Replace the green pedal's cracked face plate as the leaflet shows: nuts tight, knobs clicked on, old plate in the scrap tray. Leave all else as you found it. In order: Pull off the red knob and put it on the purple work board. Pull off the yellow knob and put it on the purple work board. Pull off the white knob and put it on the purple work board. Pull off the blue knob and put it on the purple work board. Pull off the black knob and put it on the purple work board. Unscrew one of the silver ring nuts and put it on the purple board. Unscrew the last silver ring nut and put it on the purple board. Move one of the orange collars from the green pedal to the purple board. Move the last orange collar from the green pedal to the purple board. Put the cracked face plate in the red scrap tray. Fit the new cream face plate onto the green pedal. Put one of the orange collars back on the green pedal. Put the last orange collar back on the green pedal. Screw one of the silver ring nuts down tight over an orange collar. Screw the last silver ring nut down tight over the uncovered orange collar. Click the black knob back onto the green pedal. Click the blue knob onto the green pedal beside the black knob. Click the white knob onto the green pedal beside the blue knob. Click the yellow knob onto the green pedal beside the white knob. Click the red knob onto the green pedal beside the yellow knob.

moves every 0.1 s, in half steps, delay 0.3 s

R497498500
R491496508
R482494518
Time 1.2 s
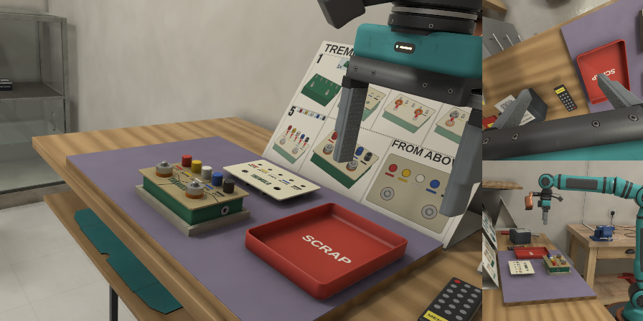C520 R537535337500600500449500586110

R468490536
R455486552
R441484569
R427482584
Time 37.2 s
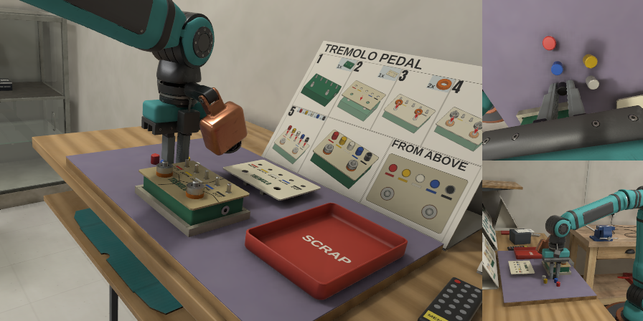C520 R478574425500600500578500563015

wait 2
R500486497
R499472496
R499452490502508499500
R499438477500516500504
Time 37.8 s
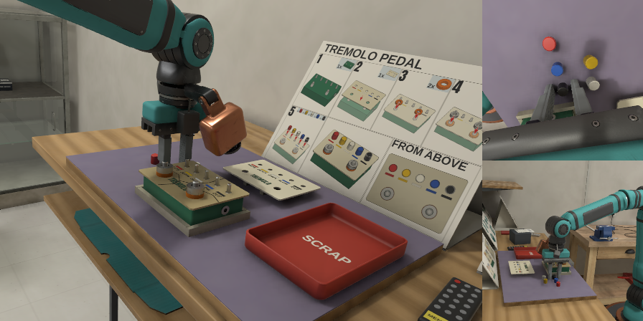C520 R478574425500600500578500563028

R498428452500526500500
R497426426500536500506
R495434409500540500500
R494452405500542500500
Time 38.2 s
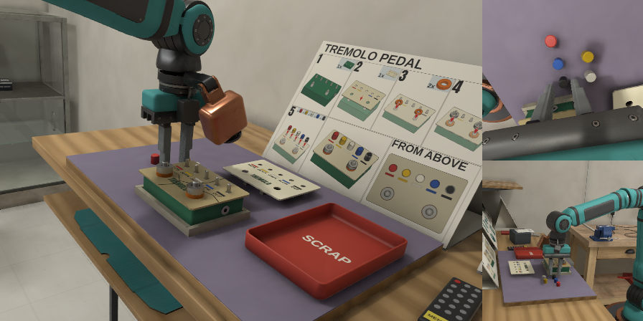C520 R478568424500600500580500560030

R496476416500536500500
R498494433500528500500
R499506459500516500500
R499510480
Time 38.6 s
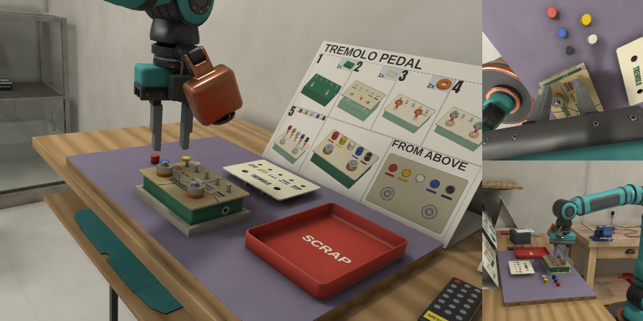C520 R477557410500600500591500541036

hold
hold
hold
R499506498
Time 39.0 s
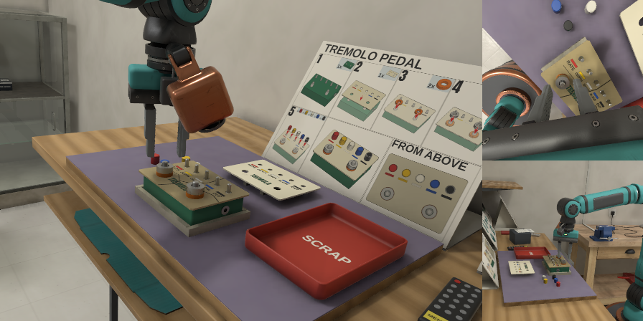C520 R477557402500600501596500529036

R499514498
R499522498
R499522498
R499518498
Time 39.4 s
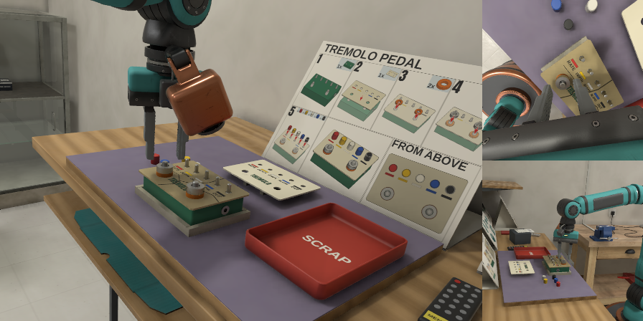C520 R477558402500600500596500529036

R499512498
hold
hold
hold
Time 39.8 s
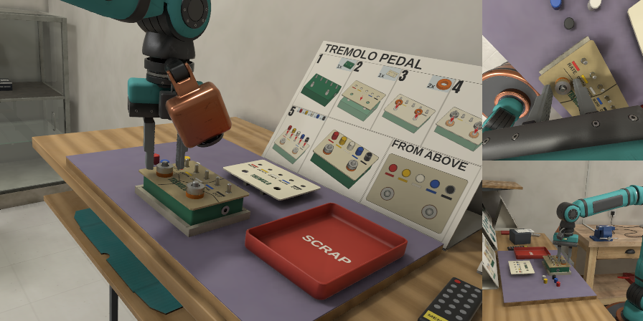C520 R477562402500600500596500529036

R500498497500500500465
hold
hold
hold
hold
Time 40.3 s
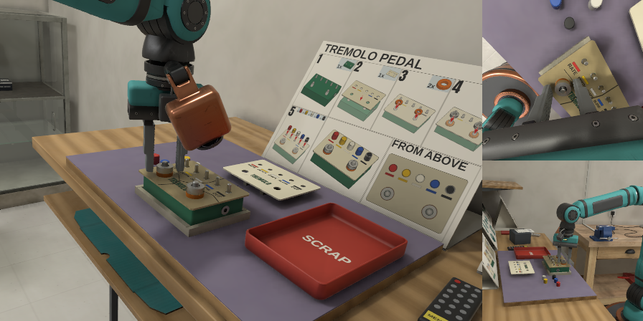C520 R477563402500600500596500529034

hold
R497498497500458500500
R497498497500414500500
R497498497500382500500
R499498498500372500500
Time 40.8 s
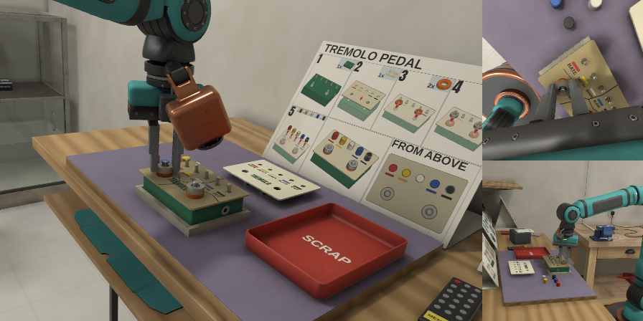C520 R477563402500600500595500530022

R499498498500370500500
R499498498500370500500
R499498498500372500500
R499498498500372500500
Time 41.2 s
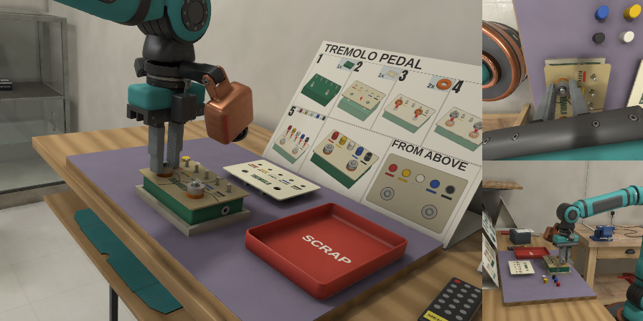C520 R477563402500600500556500583022

R499498498500372500500
R499498498500372500500
R499498498500372500500
R499498498500372500500
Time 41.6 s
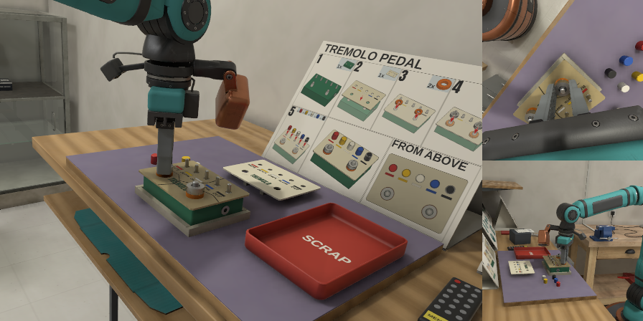C520 R477563402500600500481500598022

R499498498500372500500
R499498498500372500500
R499498498500372500500
R499498498500370500500
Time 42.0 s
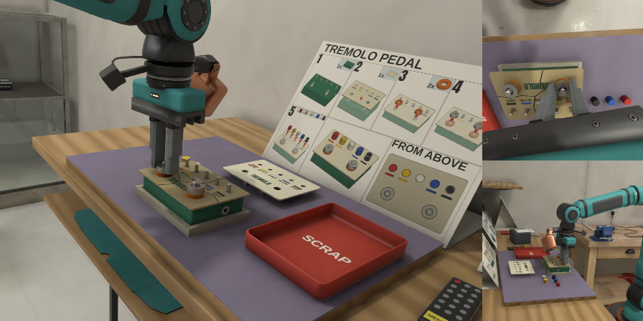C520 R477563402500600500418500557022

R499498498500370500500
R499498498500372500500
R499498498500372500500
R499498498500372500500
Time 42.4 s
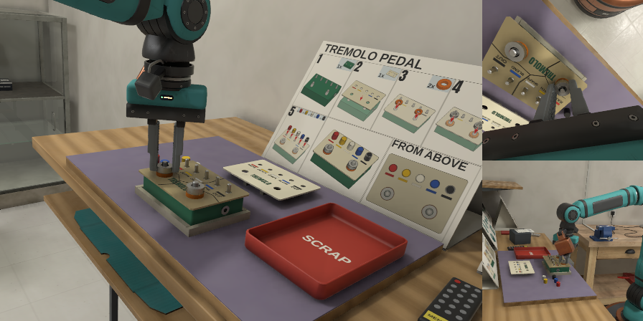C520 R477563401500600500401500483022

R499498498500372500500
R499498498500372500500
R499498498500372500500
R499498498500376500500
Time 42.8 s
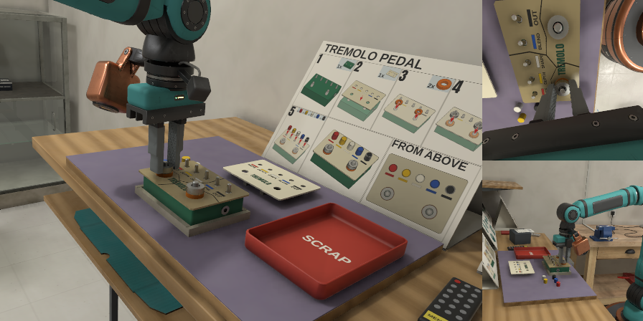C520 R477563402500600500442500419022

R499498498500402500500
R499498498500434500500
R499498498500466500500
hold
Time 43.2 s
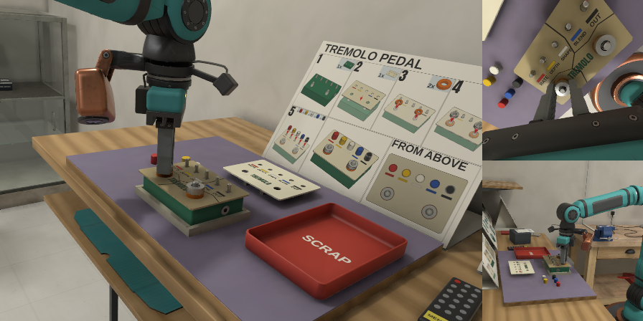C520 R477563402500600500513500401022

hold
hold
hold
R499498498500500500513
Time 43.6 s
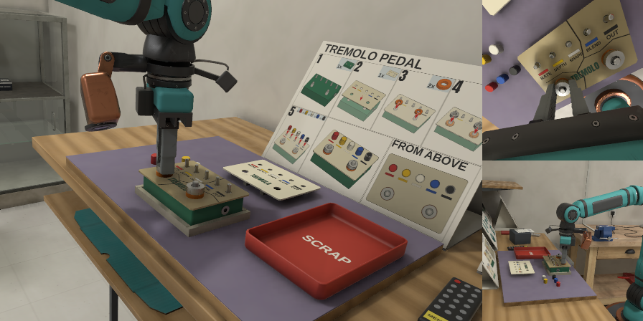C520 R477563402500600500534500406022

hold
hold
hold
R497498497500526500500
R497498497500570500500
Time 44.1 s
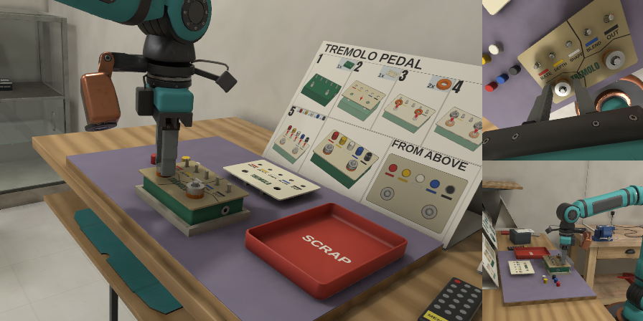C520 R477563402500600500534500406035

R497498497500610500500
R499496498500630500500
R499496498500636500500
R499498498500638500500
